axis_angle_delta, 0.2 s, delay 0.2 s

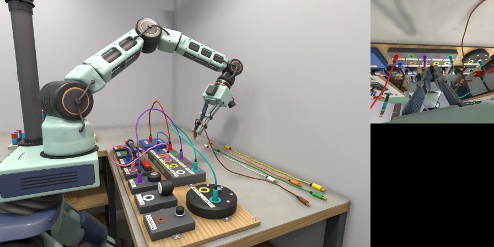R 458 28 149, -58 -11 -81, 31 -95 -9, 11. Base. Camera 86 -691 309, 40 90 -17, 92 -40 1

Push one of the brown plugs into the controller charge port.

position: -4.3 -3.6 -5.4; rotation: -0.87 0.31 -0.38 6.6; gripper: 0.0
